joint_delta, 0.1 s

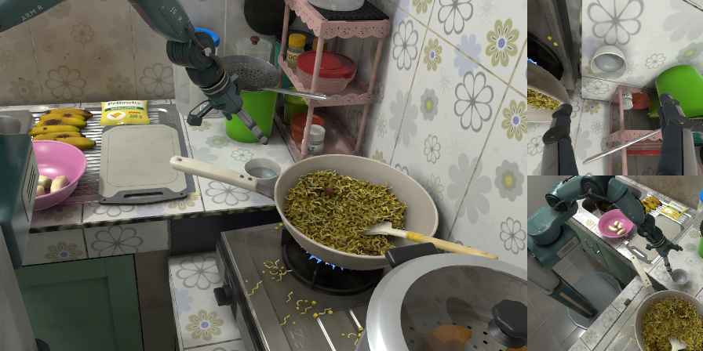R joints 1 69 55 90 -20 1 -70, 370 -472 965, 18 -53 -83, 94 34 -1, 106, tips 0 -63 122, 10 62 123, -10 62 123. Torso joints 792. Camera -519 -248 1495, 78 -24 -58, -24 -97 8

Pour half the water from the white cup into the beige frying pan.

R448554536443500511518500m500500500
